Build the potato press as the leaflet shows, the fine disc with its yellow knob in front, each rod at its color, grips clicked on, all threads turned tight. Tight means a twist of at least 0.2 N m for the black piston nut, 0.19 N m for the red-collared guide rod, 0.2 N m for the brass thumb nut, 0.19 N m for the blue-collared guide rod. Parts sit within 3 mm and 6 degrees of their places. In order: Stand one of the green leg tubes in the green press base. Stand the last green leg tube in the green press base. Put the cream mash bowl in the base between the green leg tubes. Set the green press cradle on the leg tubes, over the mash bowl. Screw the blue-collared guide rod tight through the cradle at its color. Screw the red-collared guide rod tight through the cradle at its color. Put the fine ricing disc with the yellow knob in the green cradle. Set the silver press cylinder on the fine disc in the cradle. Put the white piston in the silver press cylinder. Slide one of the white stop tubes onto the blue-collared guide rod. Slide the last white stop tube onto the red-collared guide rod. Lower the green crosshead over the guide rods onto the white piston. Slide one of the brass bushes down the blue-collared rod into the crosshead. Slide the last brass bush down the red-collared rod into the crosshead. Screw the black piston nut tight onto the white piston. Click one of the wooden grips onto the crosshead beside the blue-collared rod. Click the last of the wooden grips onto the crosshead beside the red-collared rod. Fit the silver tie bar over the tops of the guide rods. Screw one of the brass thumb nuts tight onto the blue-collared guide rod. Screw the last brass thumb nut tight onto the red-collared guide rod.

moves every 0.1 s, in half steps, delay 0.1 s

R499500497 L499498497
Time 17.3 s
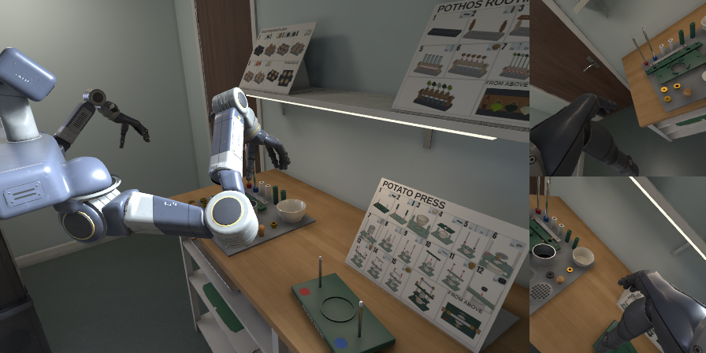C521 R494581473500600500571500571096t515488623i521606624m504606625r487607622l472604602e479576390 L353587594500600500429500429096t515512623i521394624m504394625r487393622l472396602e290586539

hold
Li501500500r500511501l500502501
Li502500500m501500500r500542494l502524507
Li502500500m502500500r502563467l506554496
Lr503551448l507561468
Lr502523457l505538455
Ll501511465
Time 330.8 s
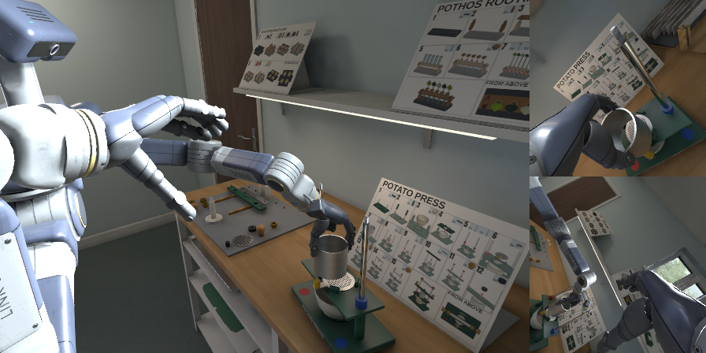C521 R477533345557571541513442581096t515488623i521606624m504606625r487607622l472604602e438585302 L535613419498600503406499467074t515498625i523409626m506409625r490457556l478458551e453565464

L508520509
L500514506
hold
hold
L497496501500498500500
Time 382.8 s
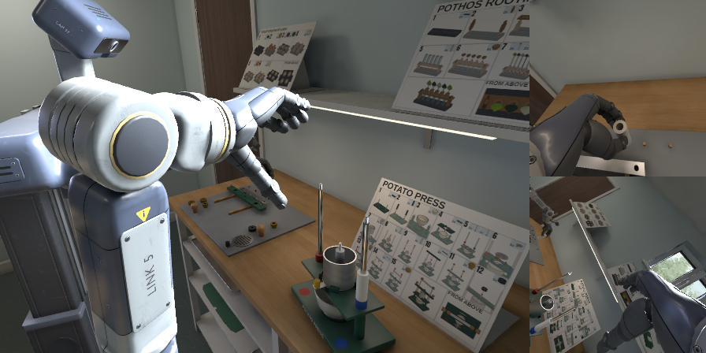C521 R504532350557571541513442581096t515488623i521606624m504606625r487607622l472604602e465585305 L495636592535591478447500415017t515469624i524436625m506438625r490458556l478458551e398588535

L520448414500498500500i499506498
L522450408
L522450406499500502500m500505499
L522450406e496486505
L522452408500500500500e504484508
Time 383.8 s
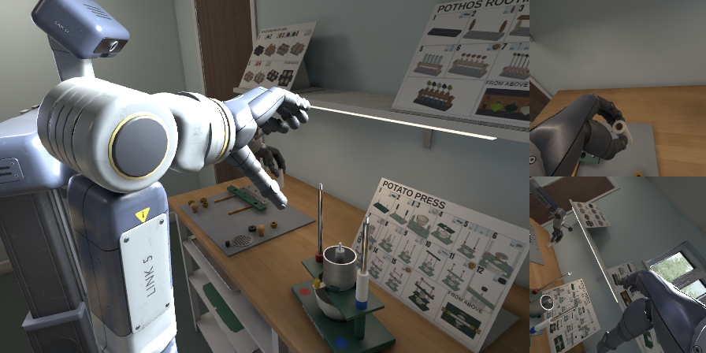C521 R504532350557571541513442581096t515488623i521606624m504606625r487607622l472604602e465585305 L507609541535592480448501414017t515469624i524436625m506438626r490457556l478458551e399581538

L524450409e557468512
L522450408e562470510
L522452408e570472504
L523450411e576470500
L523450411502502501500e584460494
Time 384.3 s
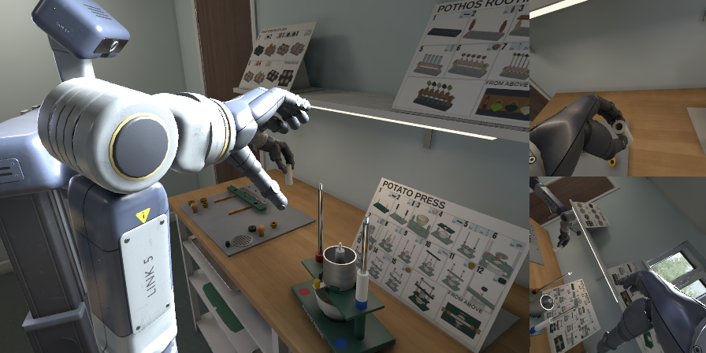C521 R504532349557571541513442581096t515488623i521606624m504606625r487607622l472604602e465585305 L514596516535592481448502414017t515469624i524436625m506439626r490457556l478458551e417573540

L521450410e589460485
L522448408e592458477
L523448411500500500500e589456472
L522448413e591454460
L521450410e586456455
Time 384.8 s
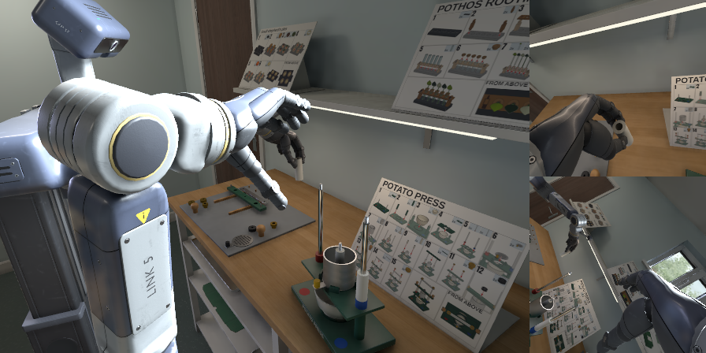C521 R504532349557571542513442581096t515488623i521606624m504606625r487607622l472604602e465585306 L521582491534592482448503415017t515469624i524436625m506439626r490457556l478458551e441561534

L521450410502502501500
L521450410e573442444
L519450409e560414440
L517452409e550414437
L515454408e549436428
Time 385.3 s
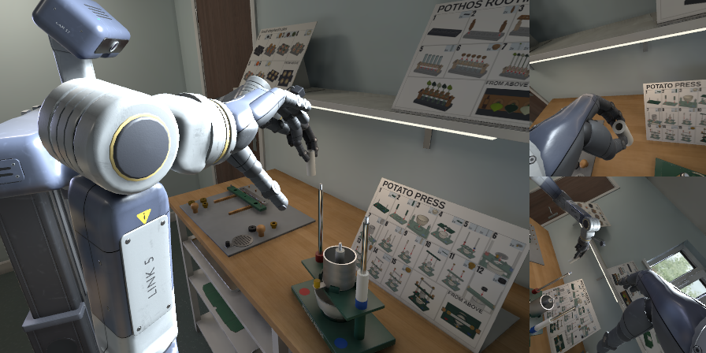C521 R504532349557571542513442581096t515488623i521606624m504606625r487607622l472604602e465585305 L528568465534593483447503415017t515469624i524436625m506439626r490457556l478458551e460542517

L513462409
L509472415500502500500
L502486431
L497498451t500491498m500504498
L495510475
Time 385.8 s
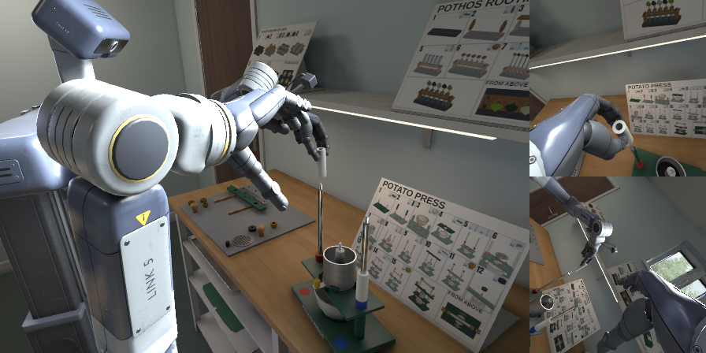C521 R504533349557571542513442581096t515488623i521606624m504606625r487607622l472604602e465585305 L530562444533593483447503415017t514469624i524436625m506439626r490457556l478458551e471537500

L494518494e504502493
L496512501500500500500
hold
hold
hold
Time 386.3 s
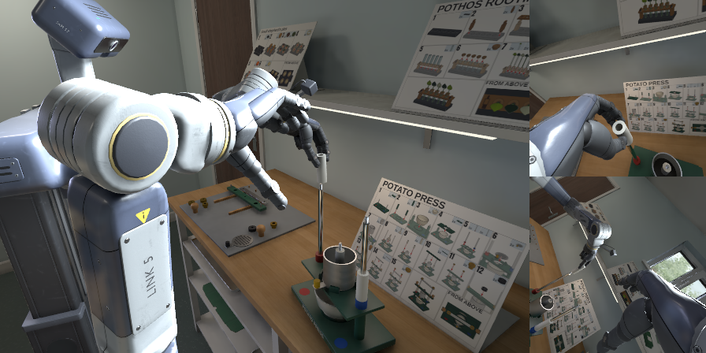C521 R504532349557571542513442581096t515488623i521606624m504606625r487607622l472604602e465585306 L530565443533593483447503415017t514469624i524437625m506438625r490457556l478458551e471537499

hold
hold
L494498504
L494498506t502490498m500505498
hold
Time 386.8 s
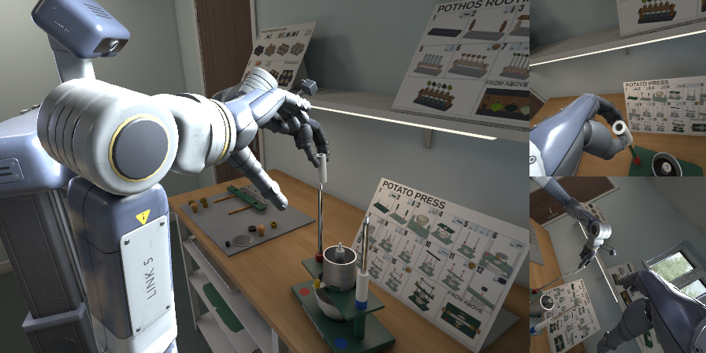C521 R504533349557571542513442581096t515488623i521606624m504606625r487607622l472604602e465585306 L529565443533593483447503415017t514469624i524437625m506438625r490457556l478458551e471537499

hold
L497500501
hold
L497500501501500503500
L500502500502500507500
L500504500504500508500
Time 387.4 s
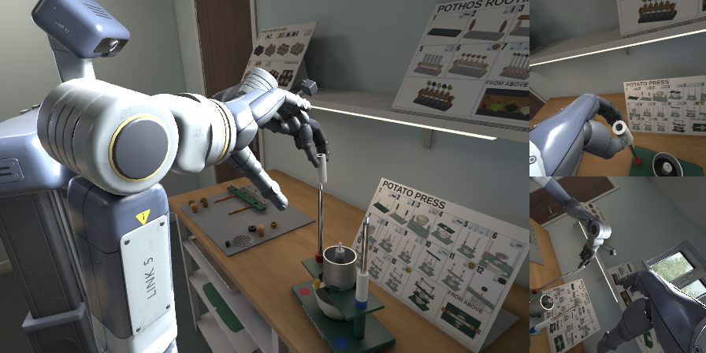C521 R504533349557571542513442581096t515488623i521606624m504606625r487607622l472604602e465585306 L530565443531594484447503415017t514469624i524437625m506438625r490457556l478458551e471537498

L498504499502500507500e499484491
L497510501501500504500e497484497
L497514503e497494501
L495516503e499502502
L497514503e503506499
